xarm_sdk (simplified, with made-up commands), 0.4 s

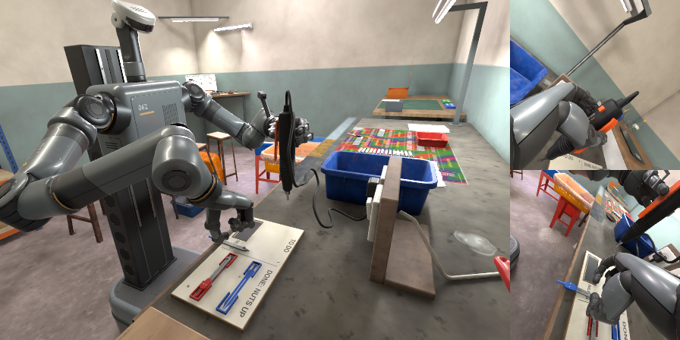R 555 -272 34, 4 -2 -100, 31 95 -1, 7, tips 17 30 107, 25 63 109, 6 44 75, -13 40 67. L 618 -99 221, 14 -99 -2, -99 -14 -1, 40, tips 16 -18 124, 26 -75 124, 6 -75 125, -13 -39 59. Base. Camera 816 -664 370, -42 83 -37, 90 43 -5
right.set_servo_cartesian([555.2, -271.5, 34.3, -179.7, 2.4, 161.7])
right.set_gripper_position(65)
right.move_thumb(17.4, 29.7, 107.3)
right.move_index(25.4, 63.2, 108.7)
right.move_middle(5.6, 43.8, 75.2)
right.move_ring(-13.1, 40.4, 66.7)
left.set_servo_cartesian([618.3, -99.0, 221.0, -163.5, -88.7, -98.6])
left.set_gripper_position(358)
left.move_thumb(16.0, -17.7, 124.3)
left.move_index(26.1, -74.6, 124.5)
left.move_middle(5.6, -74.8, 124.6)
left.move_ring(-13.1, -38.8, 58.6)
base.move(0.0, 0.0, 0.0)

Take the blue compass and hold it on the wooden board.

right.set_servo_cartesian([556.3, -271.1, 30.1, -179.7, 2.4, 162.2])
right.set_gripper_position(61)
right.move_thumb(17.4, 29.8, 107.3)
right.move_index(25.3, 62.7, 108.6)
right.move_middle(5.6, 44.4, 75.2)
right.move_ring(-13.1, 40.4, 67.3)
left.set_servo_cartesian([617.7, -99.0, 222.3, -156.4, -88.7, -105.6])
left.set_gripper_position(223)
left.move_thumb(19.2, -36.3, 121.0)
left.move_index(25.1, -64.9, 122.9)
left.move_middle(5.6, -66.8, 122.6)
left.move_ring(-13.4, -39.5, 58.2)
